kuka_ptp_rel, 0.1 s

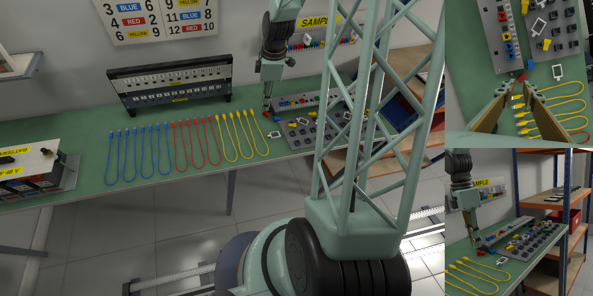R joints 11 38 119 -8 24 106, 663 -144 923, -4 -5 -100, -94 35 2, 26. Torso joints 163. Base. Camera 48 195 1579, 53 -12 -84, -22 -98 0

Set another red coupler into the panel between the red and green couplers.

PTP_REL {A1 -0.49, A2 0.27, A3 -0.78, A4 -1.25, A5 1.48, A6 5.67}
